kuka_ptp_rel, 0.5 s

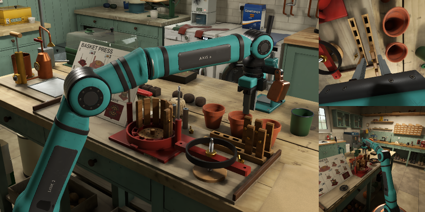R joints 10 20 65 0 95 59, 840 -134 169, 0 0 -100, 93 37 0, 34. Camera 15 -969 660, 45 80 -39, 87 -49 0

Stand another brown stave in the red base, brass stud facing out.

PTP_REL {A1 -0.01, A2 0.03, A3 0.52, A4 0.09, A5 -0.33, A6 0.21}
